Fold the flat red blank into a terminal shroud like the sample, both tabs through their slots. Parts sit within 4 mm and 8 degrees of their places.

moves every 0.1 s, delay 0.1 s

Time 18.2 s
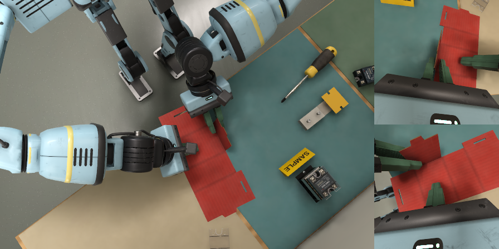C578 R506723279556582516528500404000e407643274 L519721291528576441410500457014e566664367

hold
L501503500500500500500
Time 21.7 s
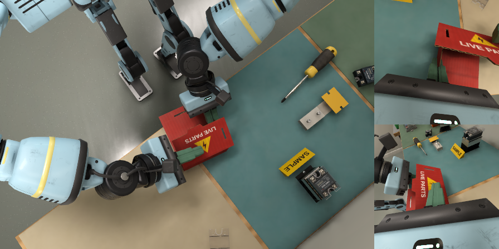C578 R508703276577555533540500408000e402634275 L519723291527576440409499458001e562646362

Re500500500
hold
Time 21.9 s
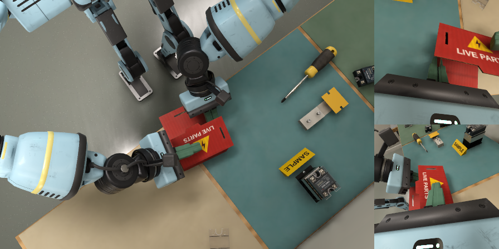C578 R508704277575558532539500408000e402632276 L519723291527576440410499457001e562646362

R499500500
hold
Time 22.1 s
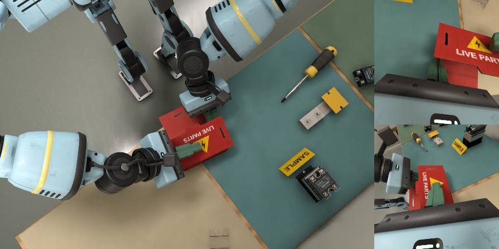C578 R508704277575558532539501408000e402632276 L519723291527576441410499457001e562646362

hold
hold
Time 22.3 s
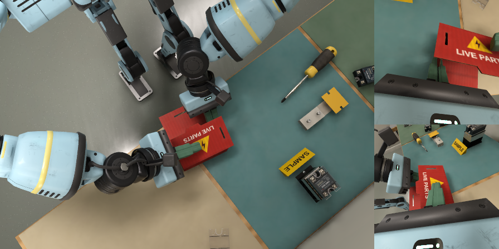C578 R507704277575558532539501408000e402632276 L519723291527576441410499457001e562646362

R500502500
R499506502
